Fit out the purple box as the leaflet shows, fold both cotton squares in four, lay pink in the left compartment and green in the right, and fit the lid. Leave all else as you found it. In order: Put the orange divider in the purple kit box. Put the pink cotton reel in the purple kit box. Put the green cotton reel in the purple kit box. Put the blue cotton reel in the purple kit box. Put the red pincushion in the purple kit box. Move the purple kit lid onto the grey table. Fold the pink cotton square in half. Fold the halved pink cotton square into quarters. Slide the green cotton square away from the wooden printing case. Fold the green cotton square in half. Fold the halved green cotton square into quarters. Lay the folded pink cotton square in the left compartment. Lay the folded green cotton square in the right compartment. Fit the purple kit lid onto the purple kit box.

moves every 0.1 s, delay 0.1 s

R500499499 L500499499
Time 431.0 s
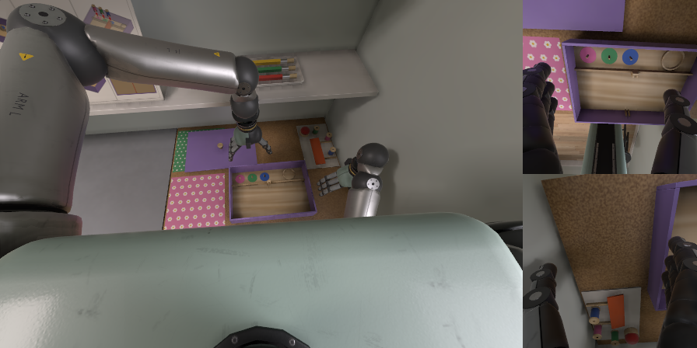C564 R574662314500600499400500494126t500425645i523574647m500574647r477574647e548633233 L485639342500600500600500506126t500576645i523426647m500426647r477426647e421537321 E496564

B498503495
B493512482
B486524465
L496498496 B480535450
B477542441
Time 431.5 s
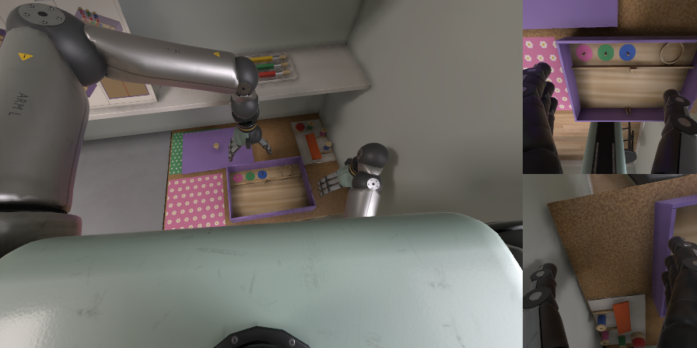C564 R573662313500600499400500494126t500425645i523574647m500574647r477574647e548632234 L484639341500600500600500506126t500576645i523426647m500426647r477426647e419537319 E496564

B475546435
B476545436
B478540442
B483532453
B489520469
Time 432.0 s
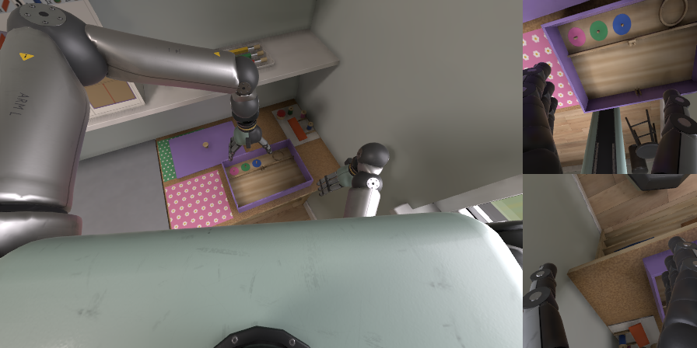C564 R574662315501600499400500494126t500425645i523574647m500574647r477574647e549633235 L486639343500600500600500506126t500576645i523426647m500426647r477426647e422537322 E496564

B495509486
R502501500
hold
hold
hold
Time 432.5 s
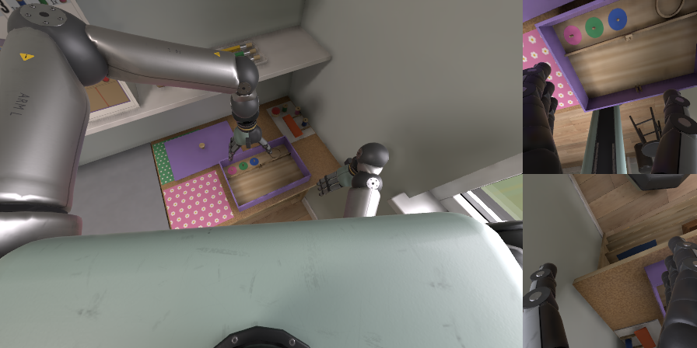C564 R574662314500600499400500494126t500425645i523574647m500574647r477574647e548632233 L485639342500600500600500506126t500576645i523426647m500426647r477426647e421537320 E496564

hold
hold
hold
hold
hold
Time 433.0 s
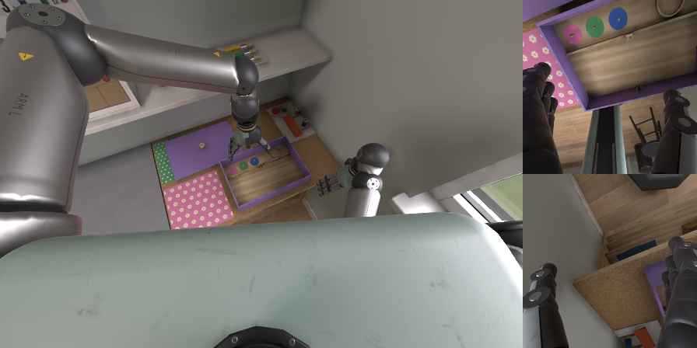C564 R574662314500600499400500494126t500425645i523574647m500574647r477574647e548633233 L485639342500600500600500506126t500576645i523426647m500426647r477426647e421537321 E496564

hold
R498498503501499499500
R496497516504498498500
R491495535508495496500
R485491555513492494500e513502527
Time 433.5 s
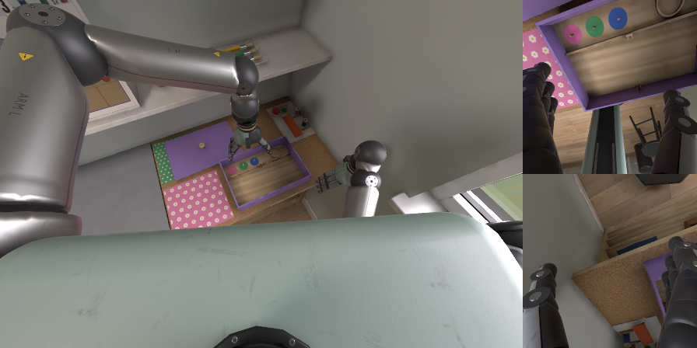C564 R572661323504600505401504490126t500425645i523574647m500574647r477574647e551633237 L485639342500600500600500506126t500576645i523426647m500426647r477426647e421537321 E496564

R477486570517490493500e517501535
R466481580520488493500e521499541
R456477584523486493500e524495546
R446474581524483495500e525491548
R440476571523481498500e526487548
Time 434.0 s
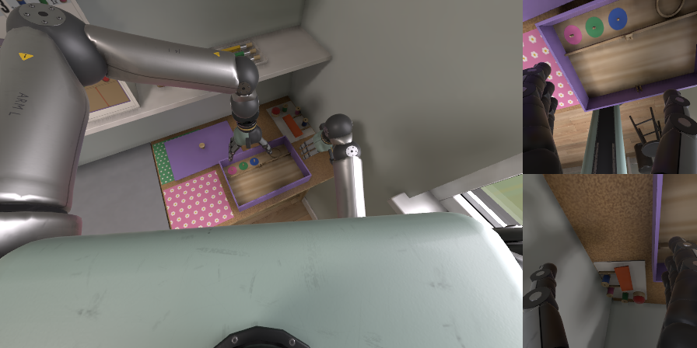C564 R553651366510590542407524472126t500425645i523574647m500574647r477574647e563631260 L485639342500600500600500506126t500576645i523426647m500426647r477426647e421537321 E496564

R438481560520480499500e527482548
R444490545515480500500e527479545
R454499531510481501500e526476541
R465508520504483502500e524475536
R479513511500486502500e521476530
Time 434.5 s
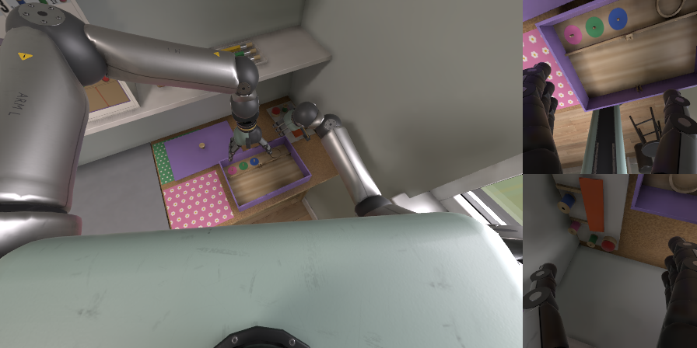C564 R525648390493578563421534449126t500425645i523574647m500574647r477574647e578619283 L485639342500600500600500506126t500576645i523426647m500426647r477426647e421537320 E496564

R490515504498490501500e518479524
R497513501497493501500e514483518
R501509499497495501500e509487512
R501504499e504493507
R500501499
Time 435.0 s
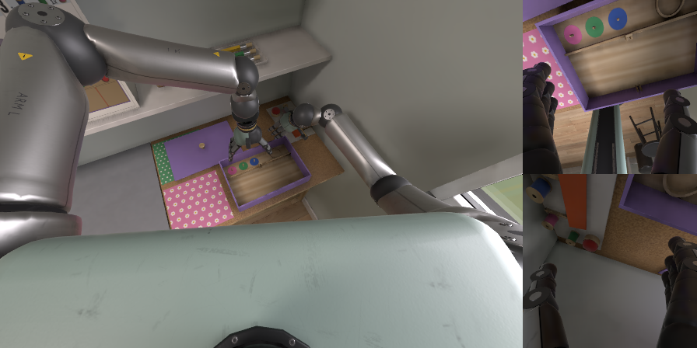C564 R523655391485580558427531439126t500425645i523574647m500574647r477574647e585611291 L485639342500600500600500506126t500576645i523426647m500426647r477426647e421537320 E496564

hold
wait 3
R499498498
R499498497
hold
hold
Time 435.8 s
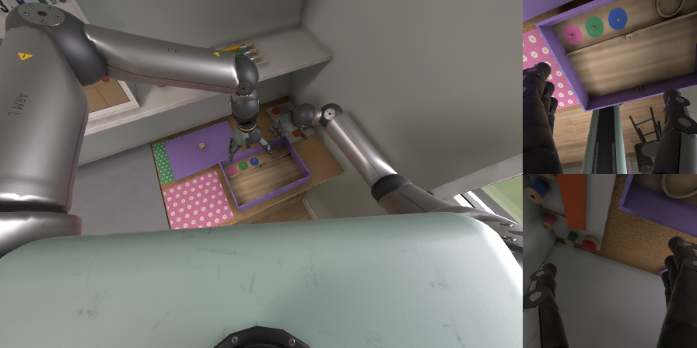C564 R523655391485580558427530439126t500425645i523574647m500574647r477574647e585612290 L485638342500600500600500506126t500576645i523426647m500426647r477426647e421537320 E496564

hold
R499498499
R496498500
R490497500500498501500e496495508
R483497500499497502500e496492513
R478496500499496503500e495489516
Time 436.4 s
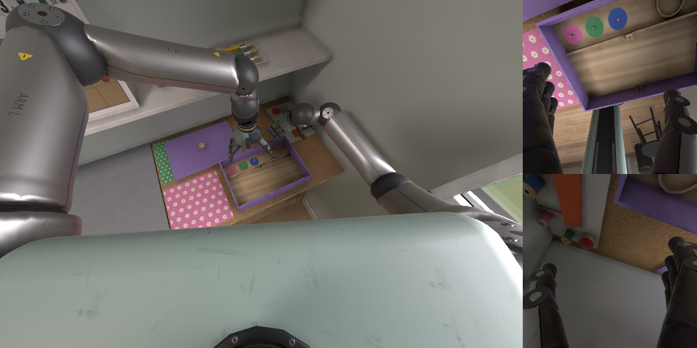C564 R519654391482580557428529437126t500425645i523574647m500574647r477574647e584610293 L485639342500600500600500506126t500576645i523426647m500426647r477426647e421537320 E496564

R472495500498495503500e493486520
R469495499497494504500e492483523
R468496498496493504500e492480525
R469496497495493503500e491476527
R472496496494494502500e490471528
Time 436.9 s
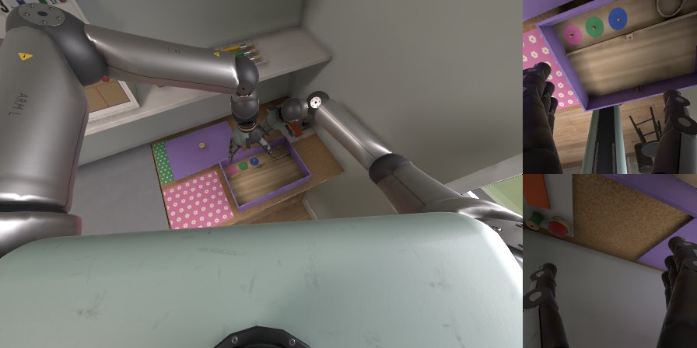C564 R503652391471582550434520428126t500425645i523574647m500574647r477574647e581600305 L485639342500600500600500506126t500576645i523426647m500426647r477426647e421537320 E496564

R479497495493495500500e490468528
R488497495491497499500e490465528
R498498497490499497500e490461527
R508497500490501496500e490460524
R517494502490504494500e489458522
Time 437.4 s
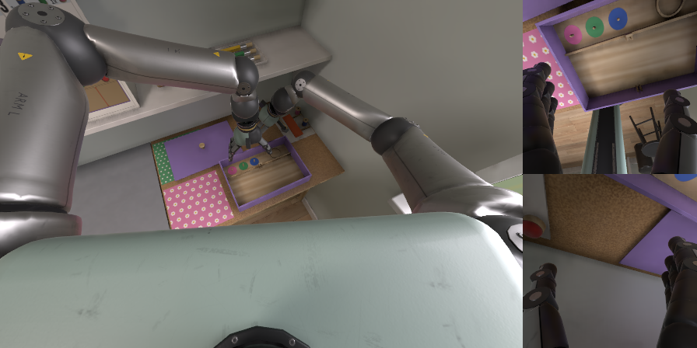C564 R498652389471589535437510423126t500425645i523574647m500574647r477574647e577581319 L485639342500600500600500506126t500576645i523426647m500426647r477426647e421537320 E496564

R526490504490507492500e489457519
R534486507491509492500e490456517
R539482510492512491500e490457513
R542478511493514491500e490459510
R543474511494515492500e490462508
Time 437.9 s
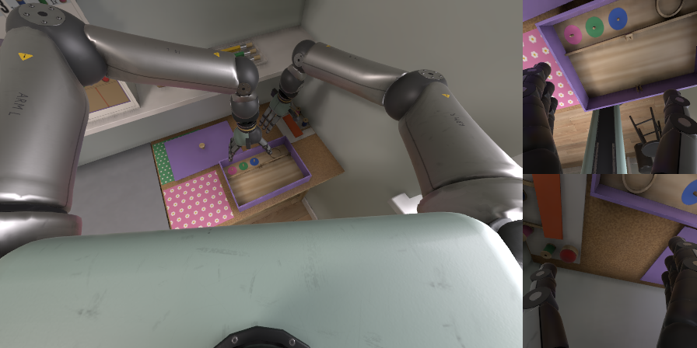C564 R517644394491597524425509435126t500425645i523574647m500574647r477574647e574558326 L485639342500600500600500506126t500576645i523426647m500426647r477426647e421537320 E496564

R543473510495515492500e490466505
R539472509497515493500e491469503
R534473507499513494500e493475501
R529476505499511495500e493480501
R522481503499510496500e492486501
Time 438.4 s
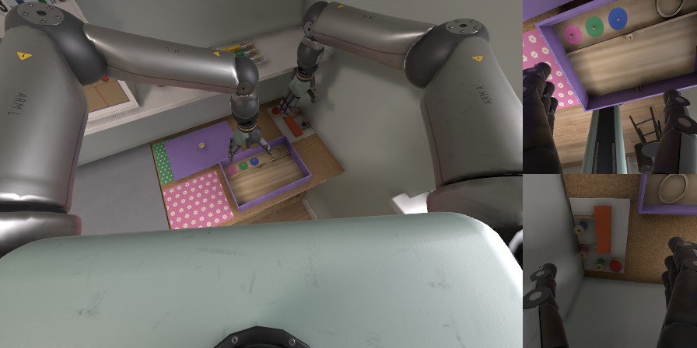C564 R538630399507598518412515455126t500425645i523574647m500574647r477574647e573542327 L485638342500600500600500506126t500576645i523426647m500426647r477426647e421536320 E496564

R514486502500507497500e492490501
R507492500
R503497499500501499500
hold
R499499498
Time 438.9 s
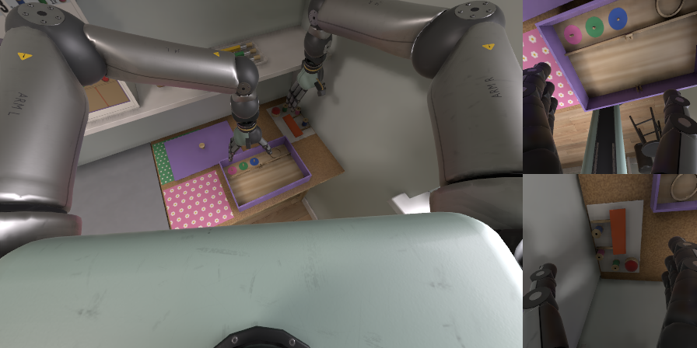C564 R542627400511598518409517461126t500425645i523574647m500574647r477574647e572539327 L485638342500600500600500506126t500576645i523426647m500426647r477426647e421537320 E496564

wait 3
R500500498
R500502498e496505501 L499498499e500502500
R499506498e495508501 Le500503500
R499509499e495511501 Le500504499
R499511499e495514501 Le500505499
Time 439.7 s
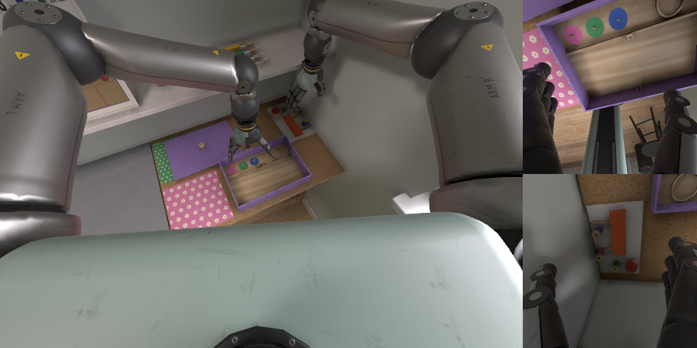C564 R542628400511598518409517461126t500425645i523574647m500574647r477574647e572540327 L485637342500600500600500506126t500576645i523426647m500426647r477426647e421536320 E496564

R500513498e496516501 Le499507499
R500515498e496517501 L500498499e499507499
R500517498e496519501 Le500507498
R500518498e496521501 Le499508498
R499519498e496521501 Le499509498
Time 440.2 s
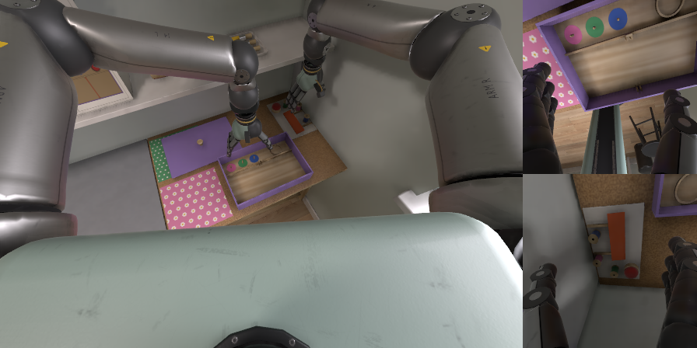C564 R542628400511598518409517461126t500425645i523574647m500574647r477574647e572540327 L485628342500600500600500506126t500576645i523426647m500426647r477426647e419531319 E496564

R499520499e495521501 Le500508498
R499519499e495521501 Le500509498
R500518498e496520501 L500499499e500509497
R500518498e497521501 Le500509497
R500517498e497521501 Le500509497
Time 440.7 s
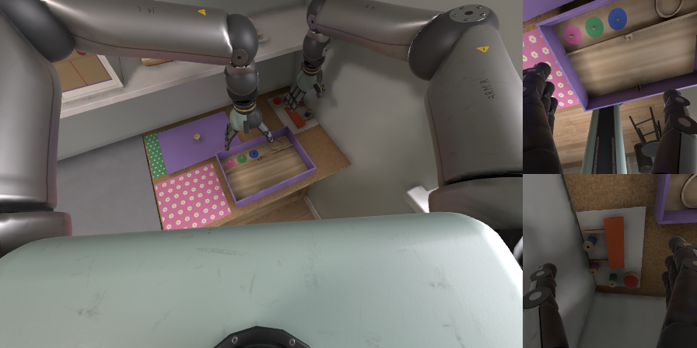C564 R542629400511598518409517461126t500425645i523574647m500574647r477574647e572540327 L485618342500600500600500506126t500576645i523426647m500426647r477426647e419525317 E496564

R500515499e496520501 L500499499e500509497
R500513499e496519501 Le500510497
R499511498e496515501 Le500508498
R499508498e496512501 Le501506498
R500505499 L500500499
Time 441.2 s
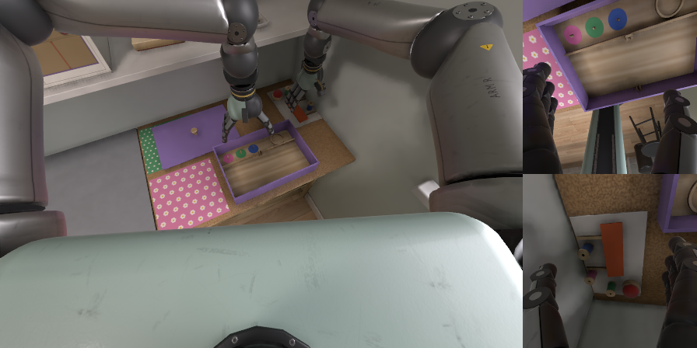C564 R542627400511598518409517461126t500425645i523574647m500574647r477574647e572539327 L485608342500600500600500506126t500576645i523426647m500426647r477426647e418519316 E496564

R500503498
hold
hold
hold
hold
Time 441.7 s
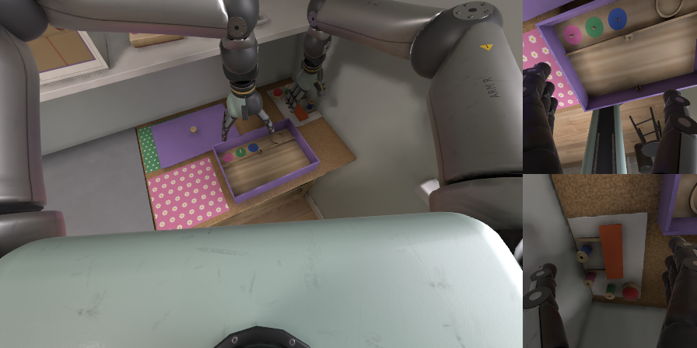C564 R542627400511598518409517461126t500425645i523574647m500574647r477574647e572539327 L485607342500600500600500506126t500576645i523426647m500426647r477426647e418518316 E496564

R501501500t500503500i500497500m500497500r500497500 L497498498501499497500t500496500i500504500m500504500r500504500
R502504501t500507500i500493500m500493500r500493500 L494497497501498495500t500493500i500507500m500507500r500507500e484498495
R502505501t500510500i500491500m500491500r500491500e494500501 L492497497501498495500t500490500i500510500m500510500r500510500e482496493
R502504501t500511500i500490500m500490500r500490500e494498501 L492497497502498494500t500490500i500510500m500510500r500510500e482498493
R503503501t500509500i500490500m500490500r500490500 L491497496502498493500t500491500i500510500m500510500r500510500e474502492
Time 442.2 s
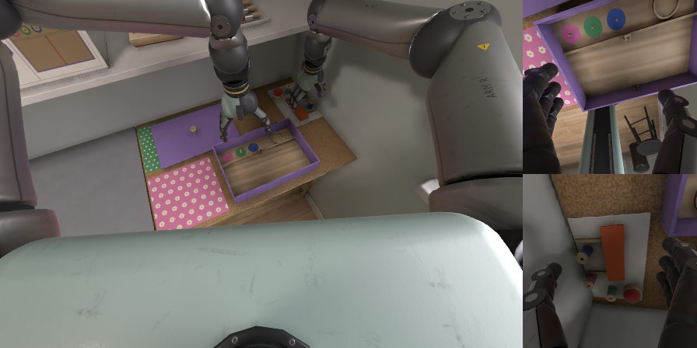C564 R543629401511598518409517461111t500434646i523564647m500564647r477564647e571538327 L483606341508600502599492509111t500566645i523437647m500437647r477437647e410516313 E496564

R503505501t500507500i500489500m500489500r500489500 L489496496502497491500t500492500i500510500m500510500r500510500e468506490
R503505501t500506499i500489499m500489499r500489499 L487496496503496490500t500494500i500511500m500511500r500511500
R502505501t500506499i500489499m500489499r500489499 L486495496503496489500t500494500i500511500m500511500r500511500
R501505502t500507500i500489500m500489500r500489500 L486495494503496488500t500493500i500511500m500511500r500511500
R501505503t500508499i500489500m500489500r500489500 L484495494503496487500t500492499i500511500m500511500r500511500e457521478
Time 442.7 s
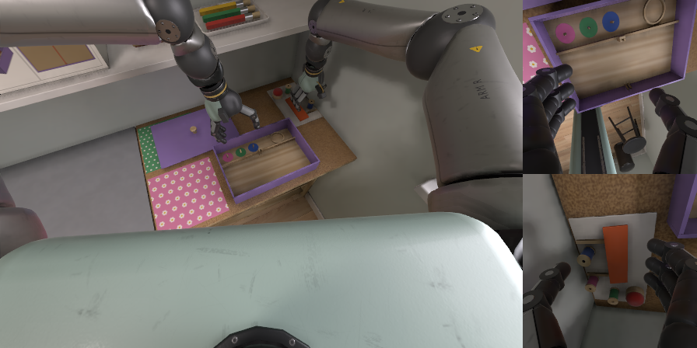C564 R545632403511598517409517461086t500444645i523547646m500547646r477547646e570540328 L477604339526596508595473514086t500556646i523453647m500453647r477453647e390521305 E496564

R500505504t500509499i500489500m500489500r500489500 L482495494503495486500t500491499i500511500m500511500r500511500e455524473
R500506504t500510500i500489500m500489500r500489500 L482494494504495485500t500491500i500512500m500512500r500512500
R500507504t500510500i500489500m500489500r500489500 L482494493504495485500t500490500i500512500m500512500r500512500
R500507505t500510500i500495500m500495500r500495500 L482494493504495485500t500490500i500512500m500512500r500512500
R501506505t500510500i500496500m500496500r500496500 L483494494504495485500t500490500i500511500m500511500r500511500
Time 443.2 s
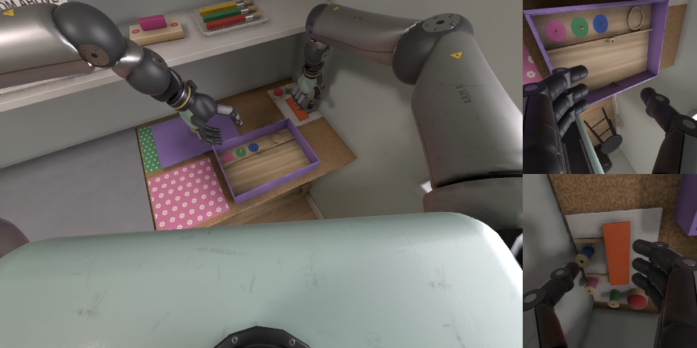C564 R545636406511598517409517461058t500457645i523532646m500532646r477532646e566543329 L468601337550585518582447520056t500544645i523470647m500470647r477470647e367533286 E496564

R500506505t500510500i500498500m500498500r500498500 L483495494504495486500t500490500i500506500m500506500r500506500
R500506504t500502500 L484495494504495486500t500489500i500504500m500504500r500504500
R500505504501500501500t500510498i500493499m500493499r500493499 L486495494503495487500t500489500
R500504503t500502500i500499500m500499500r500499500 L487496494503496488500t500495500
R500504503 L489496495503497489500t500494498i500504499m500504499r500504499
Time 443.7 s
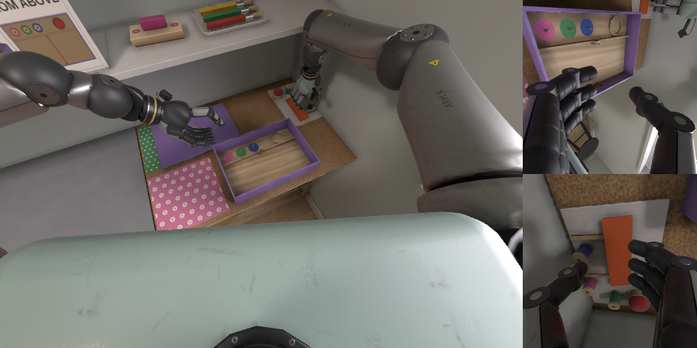C564 R545640409510598518409517461043t500467644i523528646m500528646r477528646e561547330 L460598335567568529564427522036t500530645i523477647m500477647r477477647e354543264 E496564

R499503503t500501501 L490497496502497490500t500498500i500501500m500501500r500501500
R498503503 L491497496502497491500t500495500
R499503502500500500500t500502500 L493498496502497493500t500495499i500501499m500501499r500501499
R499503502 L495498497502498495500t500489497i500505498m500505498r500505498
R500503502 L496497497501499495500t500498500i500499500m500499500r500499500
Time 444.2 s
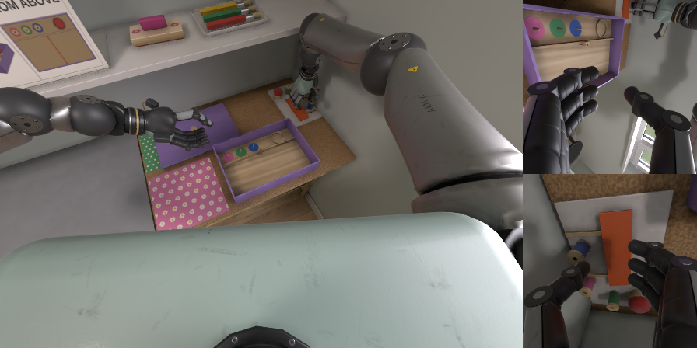C564 R544642412511598518409517461044t500468645i523529646m500529646r477529646e554550330 L455596333575556535552417522026t500524644i523480646m500480646r477480646e351546251 E496564

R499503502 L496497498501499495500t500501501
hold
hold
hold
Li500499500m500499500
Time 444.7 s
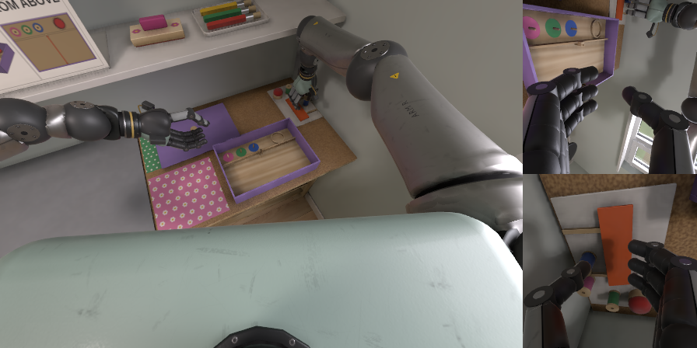C564 R543643413511598518409517461044t500468645i523529646m500529646r477529646e550552330 L454596333577553536548415522029t500524645i523478646m500478646r477478646e350547248 E496564

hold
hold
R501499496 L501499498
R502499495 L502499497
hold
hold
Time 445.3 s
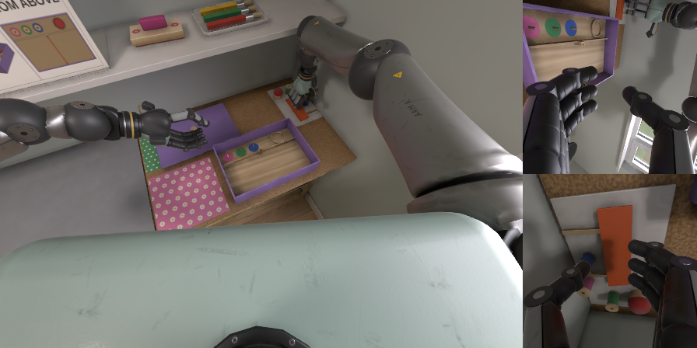C564 R543643412511598518409517461044t500468645i523529646m500529646r477529646e552551330 L454596333577553536548415522030t500524645i523477646m500477646r477478646e350547247 E496564

hold
hold
R499506499501499500500
R497514499502498500500
R497518499502498501500
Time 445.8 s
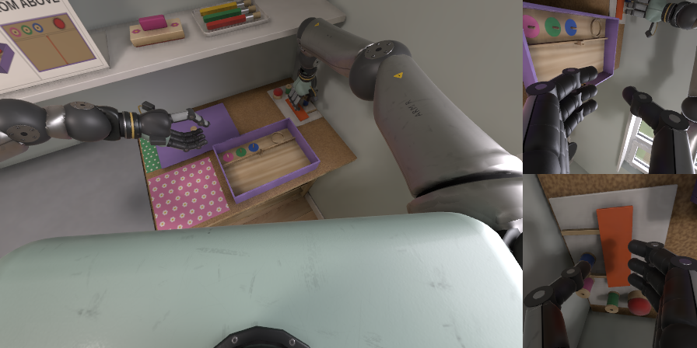C564 R542646413510598519410517460044t500468645i523529646m500529646r477529646e552553330 L454596333577553536548415522030t500524645i523477646m500477646r477478646e350547247 E496564

R499516499501498501500
R500515499
R500514498
R500511498
R502508497
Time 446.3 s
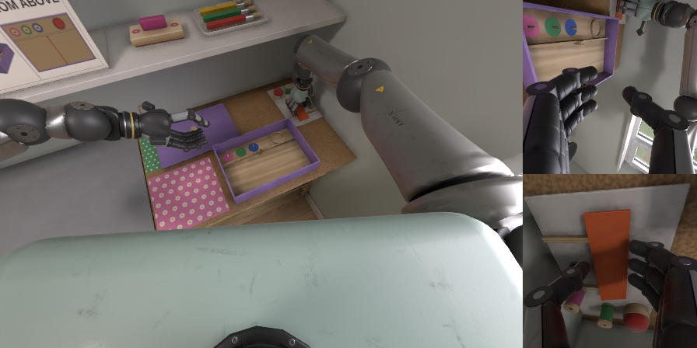C564 R542654413509598520411517459044t500468645i523529646m500529646r477529646e547560328 L454596333577553536548415522030t500524645i523477646m500477646r477478646e350547247 E496564

hold
R502501497
hold
Ri500501501
R502502497e500502500
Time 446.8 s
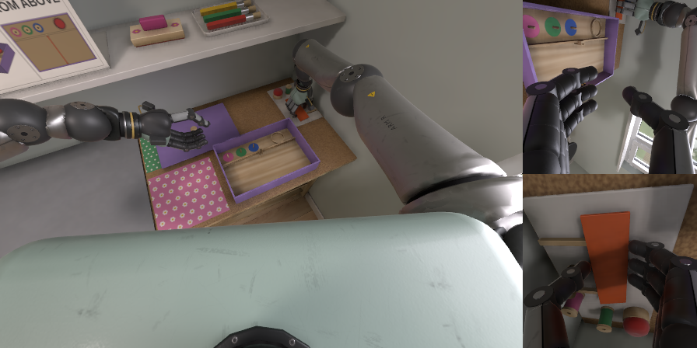C564 R542655414509598520410517459044t500468645i523529646m500529646r477529646e545561328 L454596333577553536548415522030t500524645i523477646m500477646r477478646e350547248 E496564

R504506496498501500500e491507498
R504505496496501499500i500502501e480514495
R502503496e484513495 L501499500
R501502497499500499500
Ri500504502
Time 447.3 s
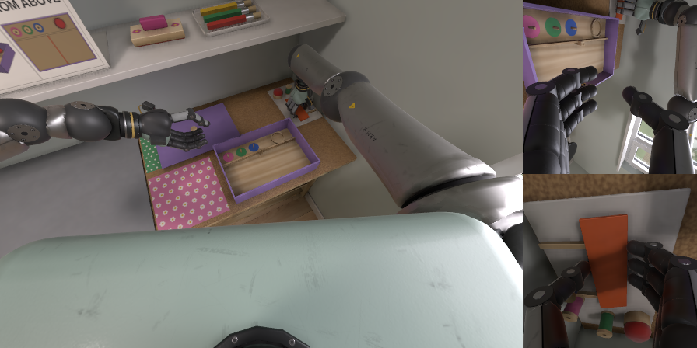C564 R542656413510598515410516459044t500468645i523528646m500529646r477529646e540564327 L454596333577553536548415522030t500524645i523477646m500477646r477478646e351547248 E496564

hold
Rt500501500i500501501m500499500r500499500
Rt500505500i500497501m500495500r500495500
Rt500508500i500493500m500492500r500492500
Rt500511500i500496500m500490500r500490500
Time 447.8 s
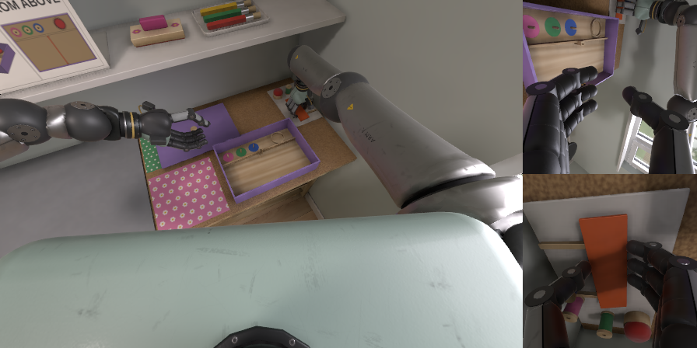C564 R542656413510598515410516459037t500471645i523526646m500526646r477526646e540564327 L454596333577553536548415522030t500524645i523477646m500477646r477478646e351547248 E496564

Rt500499500i500501500m500495500r500495500
Rt500496500m500495500r500495500
Rt500503499i500498500m500498499r500500499
Rt500507498i500496499m500497499r500499499
Rt500508498i500495499r500499499
Rt500507498
